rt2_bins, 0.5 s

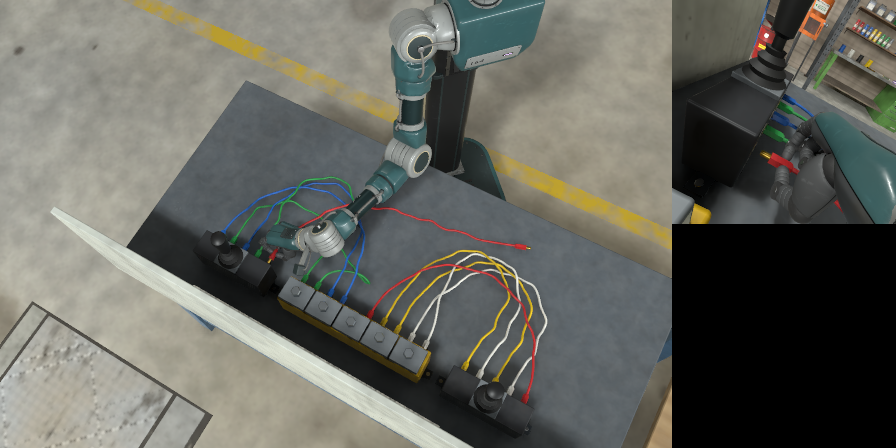R 323 -630 44, 0 -34 -94, -66 -71 25, 1, tips 18 35 106, 19 57 108, 7 45 62, -10 42 56, -22 42 51. Base. Camera 1003 -470 1760, -39 1 -92, 24 97 -9

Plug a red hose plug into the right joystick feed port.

0 136 120 128 128 128 128 255 128 128 128 128 128 128 128 128 128 128 128 128 128 128 128 128 128 128
